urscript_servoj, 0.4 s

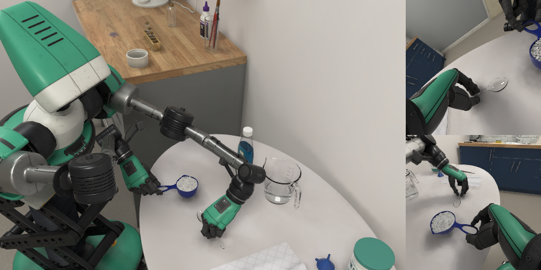R joints 123 4 -107 132 -119 107 10, 393 51 803, 44 36 -82, 63 -78 -1, 12, tips 15 28 124, 15 65 125, 7 44 67, -10 41 60, -21 40 54. L joints 93 3 -60 39 95 -98 -87, 602 -10 766, -4 2 -100, 56 83 0, 4, tips 15 -35 125, 24 -53 126, 6 -56 126, -10 -40 61, -21 -39 55. Torso joints 110. Camera 848 -708 1687, -30 74 -61, 92 38 1
servoj([2.1552, 0.0641, -1.8624, 2.2958, -2.0845, 1.8608, 0.1753]) # right
rq_move(224) # right
set_thumb([0.015, 0.028, 0.124]) # right
set_index([0.015, 0.065, 0.125]) # right
set_middle([0.007, 0.044, 0.067]) # right
set_ring([-0.010, 0.041, 0.060]) # right
set_little([-0.021, 0.040, 0.054]) # right
servoj([1.6243, 0.0512, -1.0489, 0.6892, 1.6618, -1.7142, -1.5270]) # left
rq_move(244) # left
set_thumb([0.015, -0.035, 0.125]) # left
set_index([0.024, -0.053, 0.126]) # left
set_middle([0.006, -0.056, 0.126]) # left
set_ring([-0.010, -0.040, 0.061]) # left
set_little([-0.021, -0.039, 0.055]) # left
set_torso([0.110])

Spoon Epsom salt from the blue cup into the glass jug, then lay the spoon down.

rq_move(255) # right
set_thumb([0.015, 0.032, 0.123]) # right
set_index([0.015, 0.061, 0.124]) # right
set_little([-0.021, 0.040, 0.053]) # right
servoj([1.6384, 0.0536, -1.0399, 0.6973, 1.6647, -1.7298, -1.5120]) # left
rq_move(255) # left
set_thumb([0.016, -0.044, 0.122]) # left
set_index([0.023, -0.049, 0.125]) # left
set_middle([0.006, -0.053, 0.125]) # left
set_ring([-0.011, -0.041, 0.059]) # left
set_little([-0.021, -0.040, 0.054]) # left
